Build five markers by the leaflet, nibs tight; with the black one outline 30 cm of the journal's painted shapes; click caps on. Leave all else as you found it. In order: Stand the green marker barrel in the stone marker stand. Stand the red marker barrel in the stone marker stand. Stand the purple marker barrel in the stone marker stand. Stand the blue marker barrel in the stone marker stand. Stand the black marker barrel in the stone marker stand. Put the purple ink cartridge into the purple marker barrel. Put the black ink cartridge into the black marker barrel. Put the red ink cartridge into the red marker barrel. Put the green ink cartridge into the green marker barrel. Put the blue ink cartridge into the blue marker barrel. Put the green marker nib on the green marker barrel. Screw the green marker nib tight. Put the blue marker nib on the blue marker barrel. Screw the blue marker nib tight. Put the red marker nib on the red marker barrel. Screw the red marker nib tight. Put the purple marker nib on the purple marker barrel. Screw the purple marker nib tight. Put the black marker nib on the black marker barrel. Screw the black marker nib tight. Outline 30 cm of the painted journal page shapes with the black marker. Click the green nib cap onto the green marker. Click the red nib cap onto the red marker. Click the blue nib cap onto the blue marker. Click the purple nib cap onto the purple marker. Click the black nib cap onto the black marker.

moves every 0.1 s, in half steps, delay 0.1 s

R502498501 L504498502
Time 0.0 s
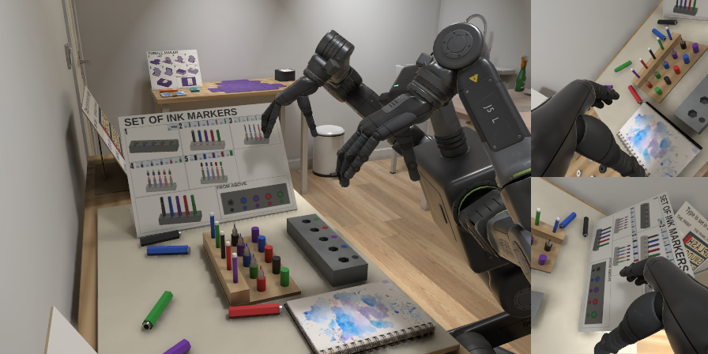C520 R514576529500600500400500498096t515488623i521606624m504606625r487607622l472604602e555556602 L546567430500600500600500501096t515512623i521394624m504394625r487393622l472396602e596577386

R505488503e493502496 L505488503
R510468503499500502500e488498493 L510470503499500502500e506476501
R510452503e491486491 L510452503e506460501
R506452501e494478490 L508452502e504458500
R499468502e494484490 L499466502e500468500
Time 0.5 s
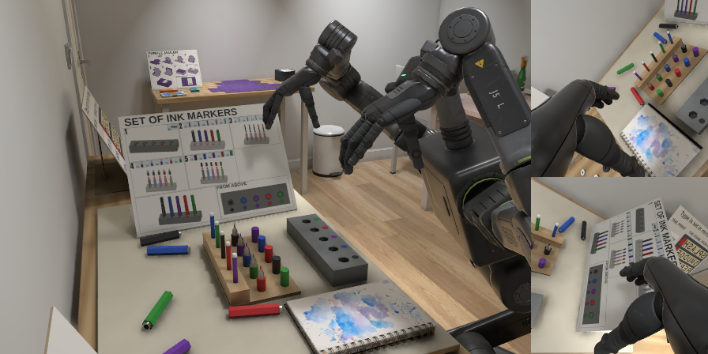C520 R515569529499600499400499499096t515488623i521606624m504606625r487607622l472604602e554555601 L547560431499600500600501501096t515512623i521394624m504394625r487393622l472396602e597572386

R493492501501500498500e489500492 L490488501e496486500
R490506501e489512496 L490502501501500498500
hold
hold
L505492503
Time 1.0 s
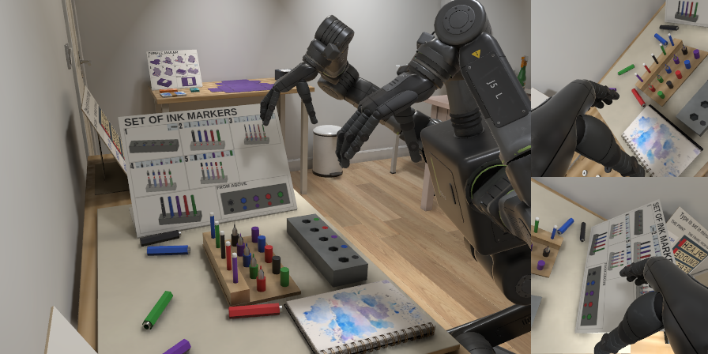C520 R513567529500600500400500499096t515488623i521606624m504606625r487607622l472604602e553554599 L545559430500600500600500501096t515512623i521394624m504394625r487393622l472396602e596568386

hold
B500501502
B502507510
R502498501 B505516523
B508526538
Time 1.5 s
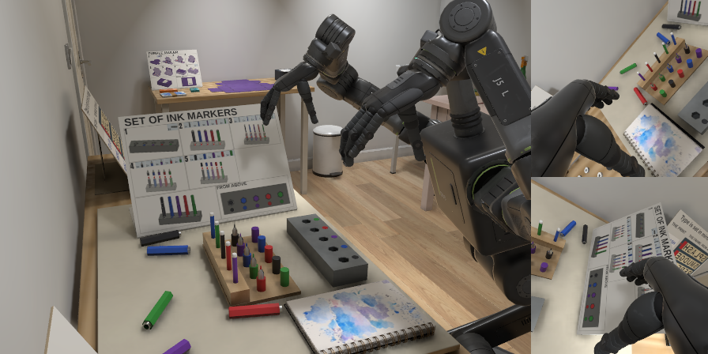C520 R513567526500600499400500496096t515488623i521606624m504606625r487607622l472604602e551553597 L547558428500600500600500503096t515512623i521394624m504394625r487393622l472396602e598568384

B511534551
B513541561
B513546567
B513549571
B514549572
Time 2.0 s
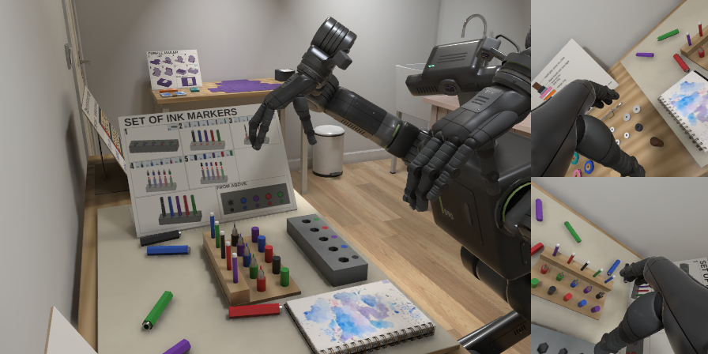C520 R509567474500600500403500475096t515488623i521606624m504606625r487607622l472604602e533553557 L563558386500600500597500525096t515512623i521394624m504394625r487393622l472396602e620568358

B513547569
B512541561
B511536553
B508527541
B505518527
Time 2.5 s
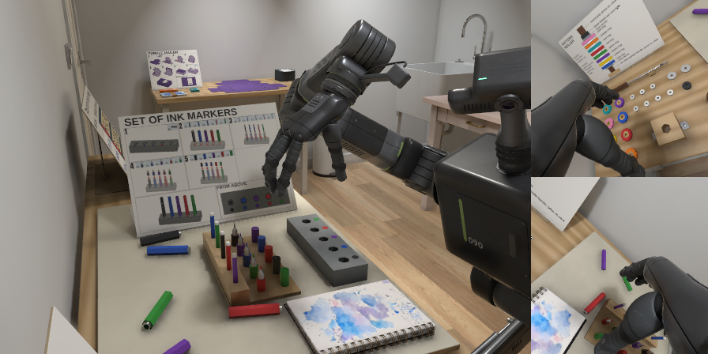C520 R518567420500600500412500453096t515488623i521606624m504606625r487607622l472604602e521553505 L592558347500600501588500547096t515512623i521394624m504394625r487393622l472396602e654568332

R500498509 B503508513
hold
B500500500
B501502502
B501503504
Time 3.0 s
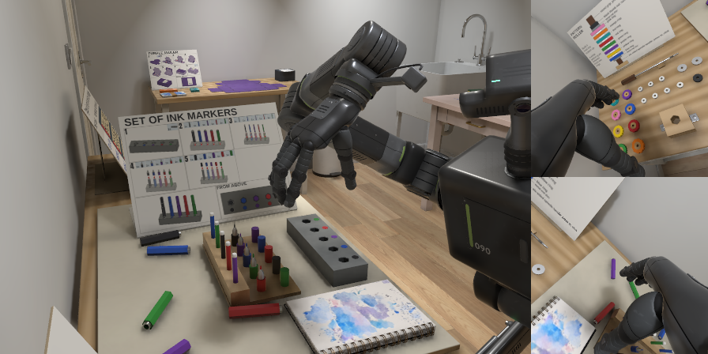C520 R520567414500600500413500450096t515488623i521606624m504606625r487607622l472604602e520554494 L596558343500600500587500550096t515512623i521394624m504394625r487393622l472396602e662568328

B501504506
B502505507
B502506508
B502506509
B502506510
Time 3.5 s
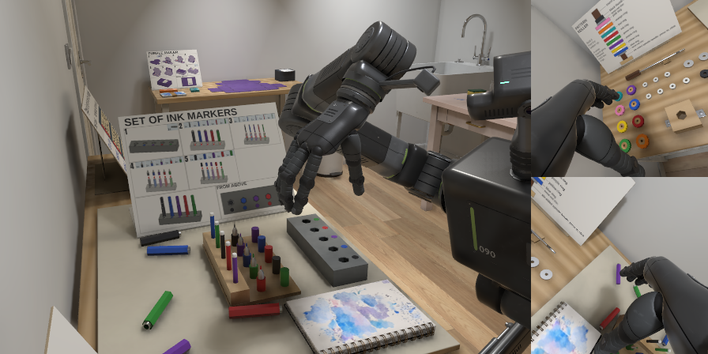C520 R522567407500600500415500448096t515488623i521606624m504606625r487607622l472604602e520553488 L600558338500600500585500552096t515512623i521394624m504394625r487393622l472396602e666568326

B503507511
B503508512
B503509513
B503509513
B503509513
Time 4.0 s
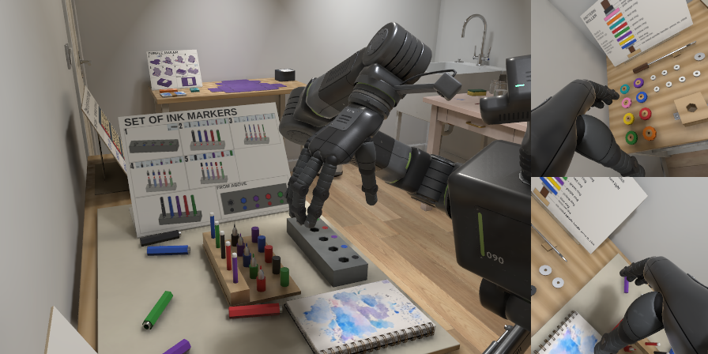C520 R526567397500600500417500444096t515488623i521606624m504606625r487607622l472604602e520553478 L607558332500600500583500556096t515512623i521394624m504394625r487393622l472396602e673568323

B503509514
B503510515
B503510515
B504510515
B504510515
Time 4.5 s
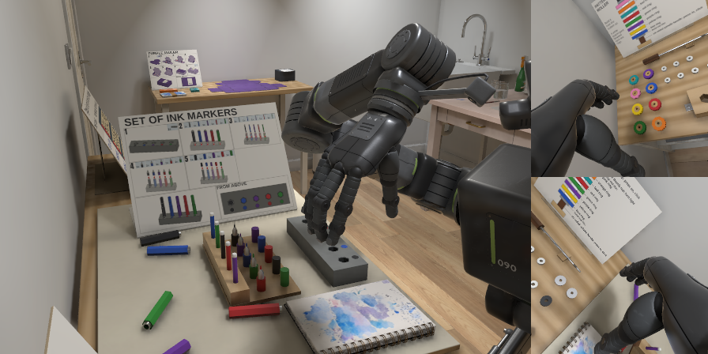C520 R531567385500600500420500439096t515488623i521606624m504606625r487607622l472604602e521553466 L616558325500600500580500560096t515512623i521394624m504394625r487393622l472396602e682568320

B503510515
B503510515
B503510515
B503509514
B503509513
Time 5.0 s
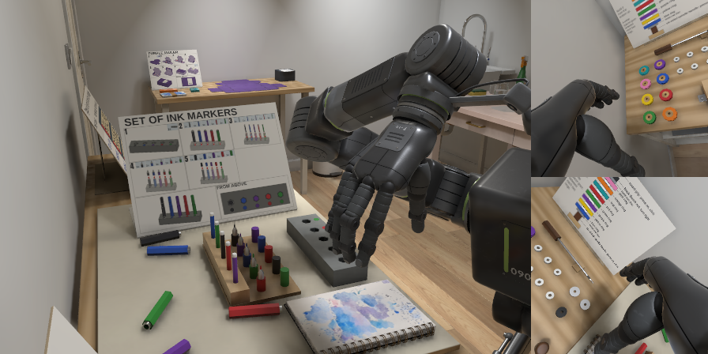C520 R537567373500600500424500435096t515488623i521606624m504606625r487607622l472604602e522553454 L625558318500600500576500565096t515512623i521394624m504394625r487393622l472396602e692568316

B503509512
B503508512
B503507511
B502507510
B502506509
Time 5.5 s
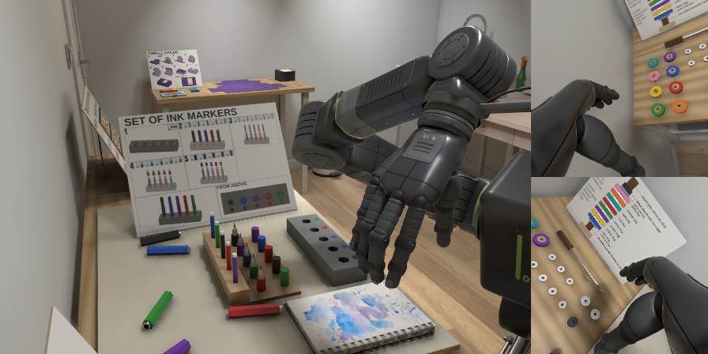C520 R543567364500600500427500432096t515488623i521606624m504606625r487607622l472604602e524553443 L633558313500600500573500568096t515512623i521394624m504394625r487393622l472396602e699568314

B502505508
B502505507
B501504506
B501503505
B501502503
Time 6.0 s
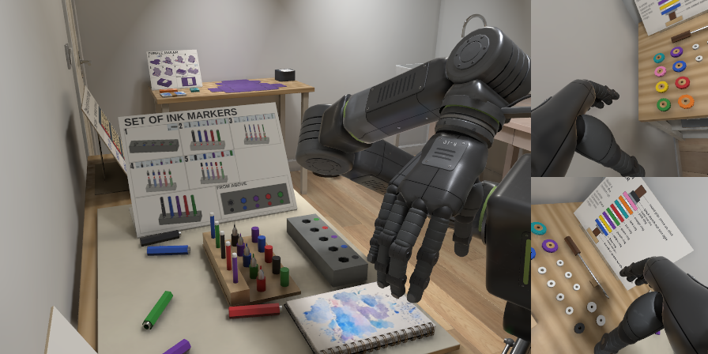C520 R546567359500600500429500430096t515488623i521606624m504606625r487607622l472604602e525553437 L638558310500600500571500570096t515512623i521394624m504394625r487393622l472396602e705568313

hold
hold
hold
hold
hold
hold
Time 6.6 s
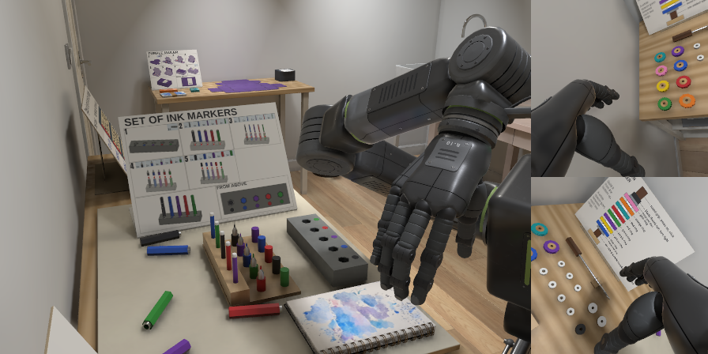C520 R546567358500600500429500429096t515488623i521606624m504606625r487607622l472604602e525553436 L638558309500600500571500571096t515512623i521394624m504394625r487393622l472396602e705568313

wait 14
B500500499
B500500493
B499499483
B499498473
B499498463
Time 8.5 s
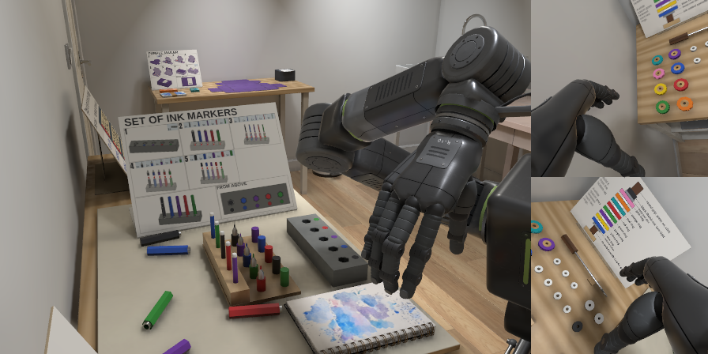C520 R544567362500600500427500432096t515488623i521606624m504606625r487607622l472604602e525553439 L634558310500600500573500568096t515512623i521394624m504394625r487393622l472396602e702568312

B498497454
B498497446
B498497438
B497496432
B497495428
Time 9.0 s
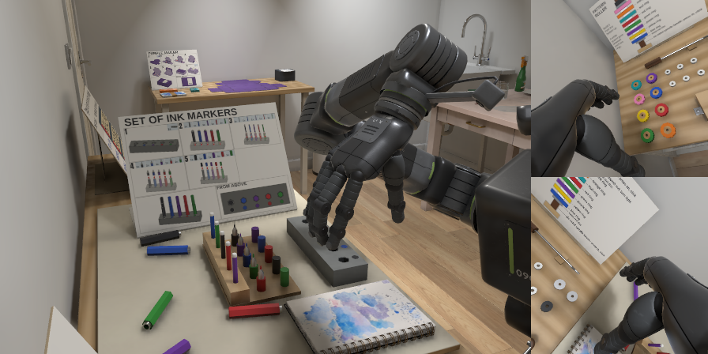C520 R530567386500600500415500448096t515488623i521606624m504606625r487607622l472604602e527553464 L608558318500600500585500552096t515512623i521394624m504394625r487393622l472396602e677568306

B497496423
B497496421
B497495421
B497495423
B497496424
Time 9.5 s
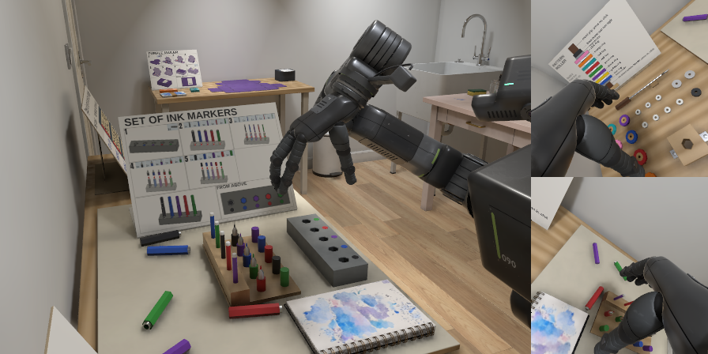C520 R519567427500600500403500475096t515488623i521606624m504606625r487607622l472604602e538553501 L573558338500600500597500525096t515512623i521394624m504394625r487393622l472396602e637568307

B497496427
B497496433
B497497440
B498497446
B499497454
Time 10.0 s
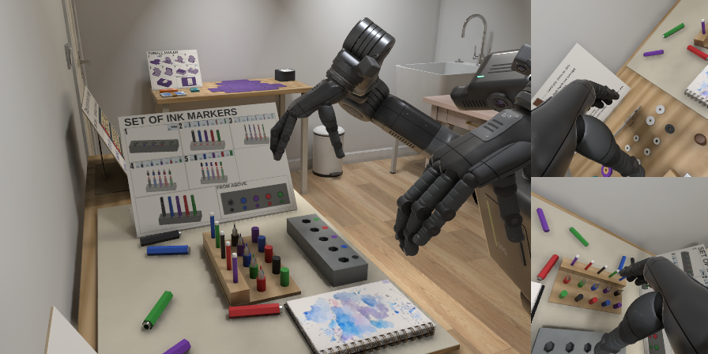C520 R520567463500600500400500500096t515488623i521606624m504606625r487607622l472604602e558553530 L550558364500600500600500499096t515512623i521394624m504394625r487393622l472396602e602568317

B499498465
B499499474
B499499484
hold
hold
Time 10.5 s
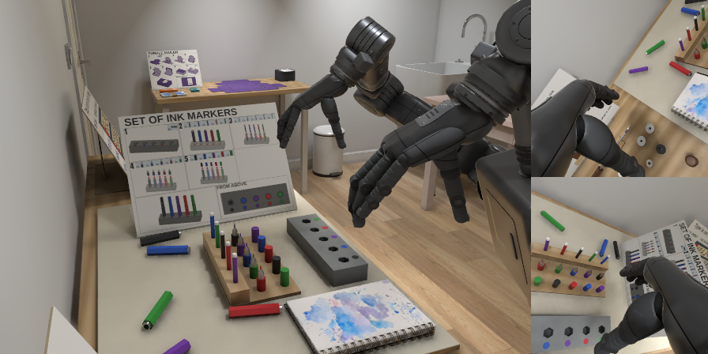C520 R523567478500600500401500511096t515488623i521606624m504606625r487607622l472604602e570553542 L542558376500600500599500489096t515512623i521394624m504394625r487393622l472396602e587568325

hold
hold
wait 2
Lm500502500
Li498500500m500519499r500511501l500502501
Li496500500m500544485r500542494l502524507
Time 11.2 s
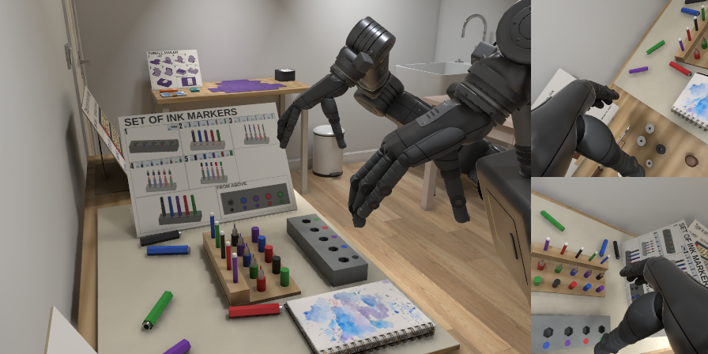C520 R523567478500600500401500511096t515488623i521606624m504606625r487607622l472604602e570553543 L542558376500600500599500489096t515512623i521394624m504394625r487393622l472396602e587568325

Li495500500m501556462r502564467l506554496
Lm502543456r503552448l507562468
Li498500500m502519468r502525453l504539454
Lr501504475l501512464
Lm501501494l500500483
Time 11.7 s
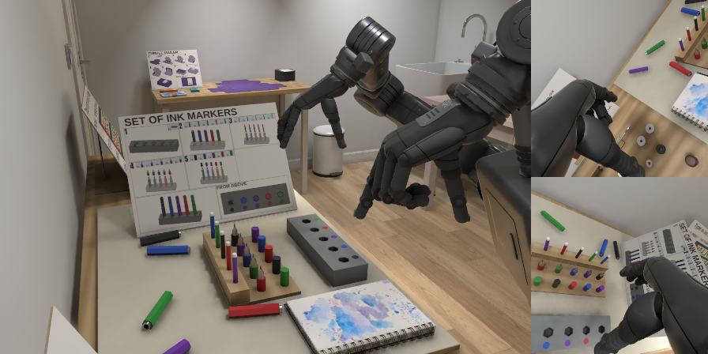C520 R523567478500600500401500511096t515488623i521606624m504606625r487607622l472604602e570553543 L542558376500600500599500489071t515512623i516396624m506456582r490460575l478462577e587568325

Li500501500m500500495r500500497l501500495
R504496509e508494507 L495494504t500494501i499506501l501500497
R508492523e520486518 L486490508t500489501i499511501
R514486542e536480534 L470496518t500488501i500514501
R517482560e546482546 L453510527500502500500t500487500i500514500
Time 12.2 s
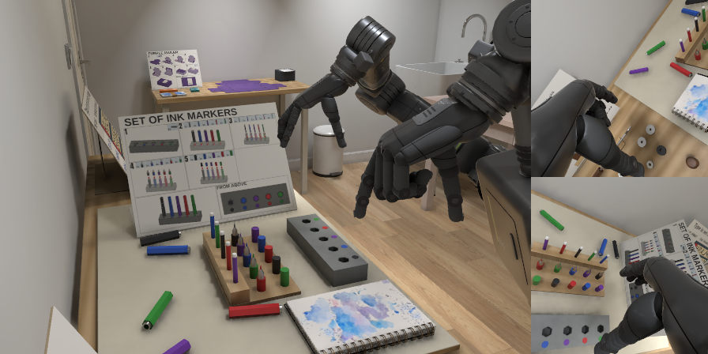C520 R523567479500600500401500511096t515488623i521606624m504606625r487607622l472604602e572552544 L541558376500600500599500489063t515507624i515401625m506456574r490460566l479461560e586567326

R523478579e548492554 L435528535t500487500i500513500
R527472592 L421540541502502501500t500487500i500512500
R529470600 L414548544502502501500t500486500i500513500
R529468600 L414552544502502501500t500488500i500512500
R527472592 L412554543502502501500t500490500i500505500
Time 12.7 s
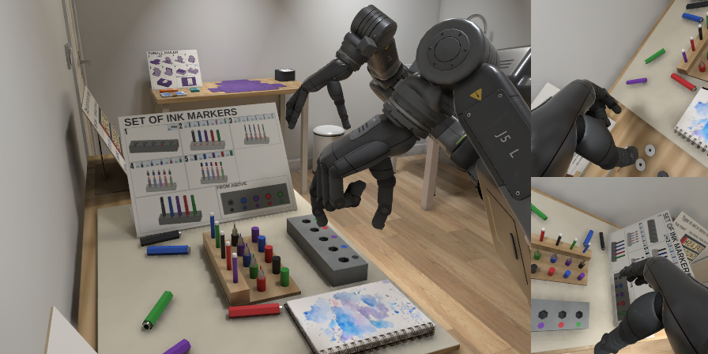C520 R528561499500600500401500511096t515488623i521606624m504606625r487607622l472604602e584551558 L523565384501600501599499487033t515487624i515422625m506456574r490460566l479461560e578568330

R524476577 L412556543502502501500t500497500e461508526
R518482558 L412558543502504501500t500493499i501511498m500500499r500499499l500500498
R514486542 L413558541t499500500i500503500m500500501r500499500l500500499
R508492523 L413558541t500494499i500506499m500500499
R504496509 L412558543501502503500t502481495i502516495m500500498r500500498l500500498
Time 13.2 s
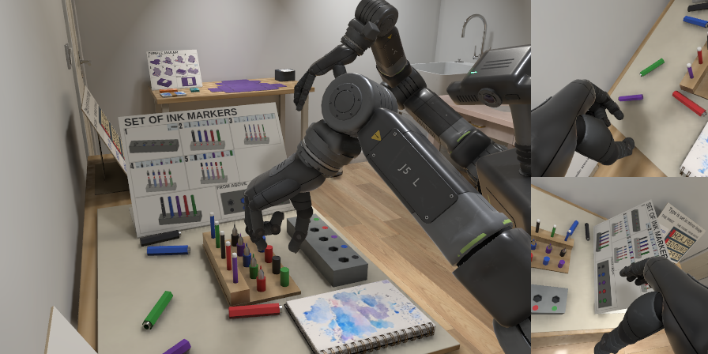C520 R533556517500600500401500511096t515488623i521606624m504606625r487607622l472604602e592555567 L501580395501600502599499485016t515476624i516434624m506457574r490460566l478461559e567571337

L414560544t500500501i499498500m500499500r500501500l500500501
L416560541502502501500t500505501m500500501
L416560541504502502500i498488503r500500501e457516549
L416560541504502502500
L415562542501502503500
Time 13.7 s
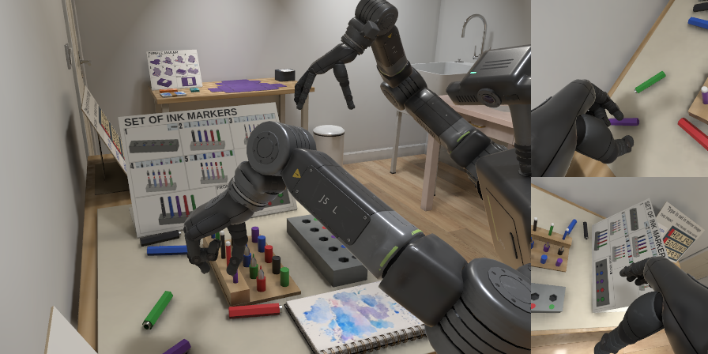C520 R533556518500600500401500511096t515488623i521606624m504606625r487607622l472604602e593555568 L479595406502600503599499483016t515475624i515432625m506456574r490460566l478461560e555575349

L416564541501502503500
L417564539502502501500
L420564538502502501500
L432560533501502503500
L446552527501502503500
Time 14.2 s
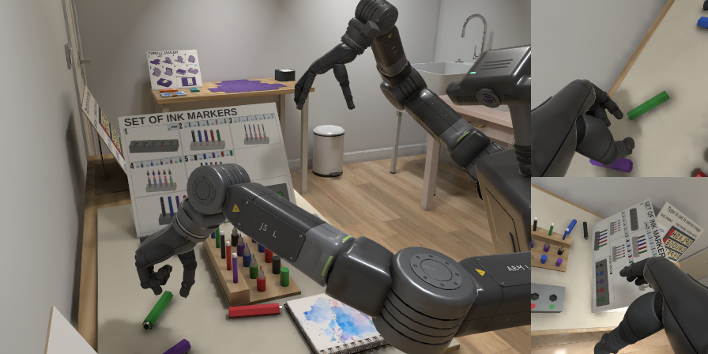C520 R533556518500600500401500511096t515488623i521606624m504606625r487607622l472604602e593555568 L457612416502600504598499481018t515476624i515431625m506456574r490460566l478461560e544582367

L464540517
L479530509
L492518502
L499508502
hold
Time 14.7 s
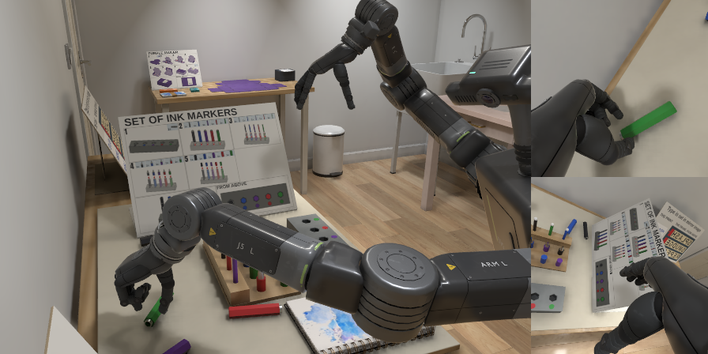C520 R533556518500600500401500511096t515488623i521606624m504606625r487607622l472604602e593555568 L448622420501600504598499480018t515477624i515431625m506456574r490460566l478461560e540587377

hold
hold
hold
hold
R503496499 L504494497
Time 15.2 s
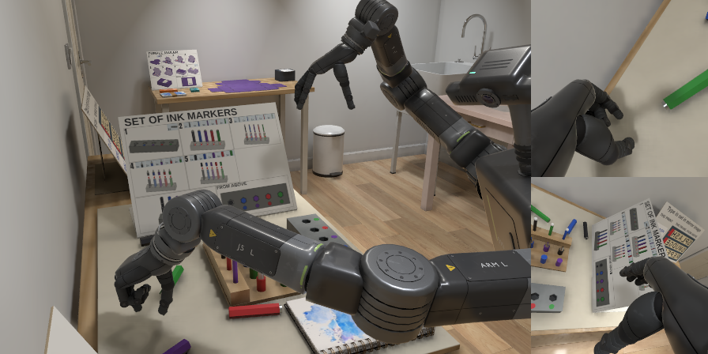C520 R533556518500600500401500511096t515488623i521606624m504606625r487607622l472604602e593555568 L448623420501600505598500480018t515477624i515431625m506456574r490460566l478461560e540587377

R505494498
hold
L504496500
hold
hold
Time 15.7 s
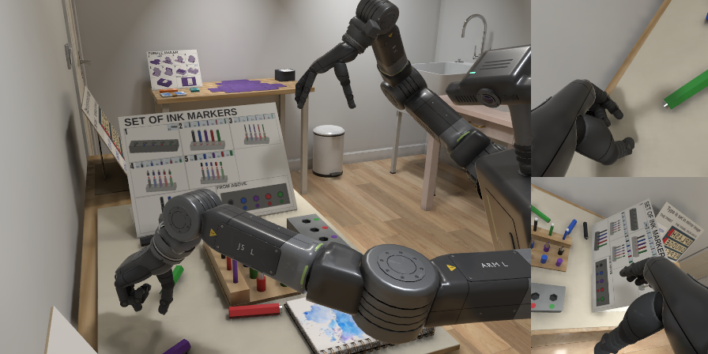C520 R534555518500600500401500511096t515488623i521606624m504606625r487607622l472604602e593555568 L448622420501600505598500480018t515477624i515431625m506456574r490460566l478461560e541587377

L504484502
L504472509
L506464531500498500500e499476527
L508470552500496500500
L510480574500494500500
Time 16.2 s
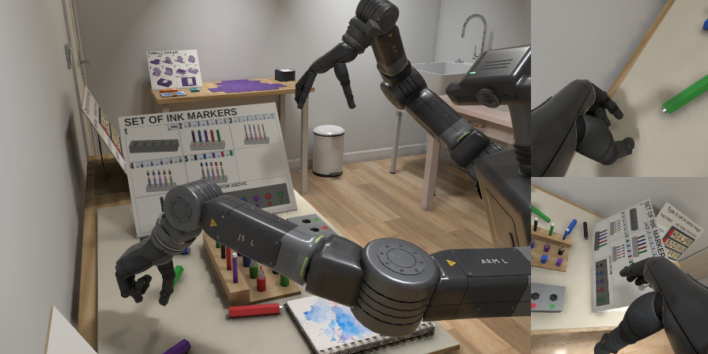C520 R534555518500600500401500511096t515488623i521606624m504606625r487607622l472604602e593555568 L448618423501600505598500480018t515477624i515431625m506456574r490460566l478461560e540584378

L512496586500494500500
L511512579500494500500
R501498498 L508524559
L507528533
L504524514502498501500
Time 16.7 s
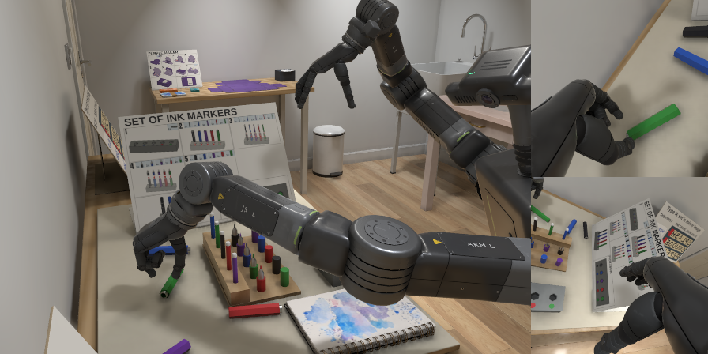C520 R534555518500600500401500511096t515488623i521606624m504606625r487607622l472604602e593555568 L450619441501600505599500485018t515477624i515431625m506456574r490460566l478461560e539583391

L504514502
hold
hold
hold
L502512496
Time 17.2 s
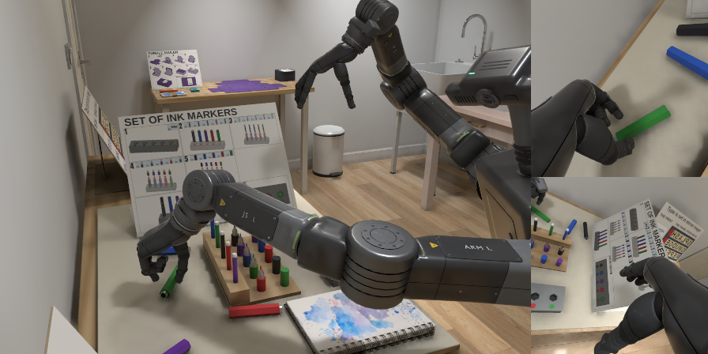C520 R533555518500600500401500511096t515488623i521606624m504606625r487607622l472604602e592555568 L451622443501600505599500486018t515477624i515431625m506456574r490460566l478461560e538585391

L501526494497500501500t500497500i500502500
L500530496t500492500i501508500
L502524496t500489500i501511500
L503512499t500498500i500502500
Lt501491497i501509497m500500498r500500499l501500498
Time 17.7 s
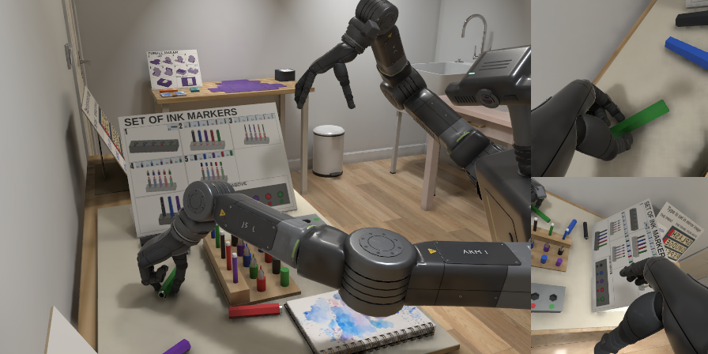C520 R533555518500600500401500511096t515488623i521606624m504606625r487607622l472604602e592555568 L450627443500600504599501486008t515469624i515436626m506457574r490460566l478461560e538587391

Lt502483494i503518493m500500497r500500497
L504506497t502478492i504524491l501500497
Lt502481493m500500497r500500497
Lm500500497r500500497l501500497
Lm500500497
